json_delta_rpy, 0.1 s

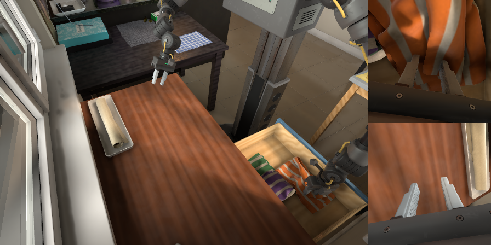R 475 -202 941, 51 15 -85, 86 -3 51, 39. L 101 571 678, 0 0 -100, -84 54 0, 36. Camera 783 602 1606, -32 -57 -76, -86 51 -1

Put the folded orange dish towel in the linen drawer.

{"left": {"position": {"x": 0.0, "y": -0.2, "z": 0.3}, "rotation": {"roll": 0.5, "pitch": -0.2, "yaw": 0.0}, "grip": 0.27}}
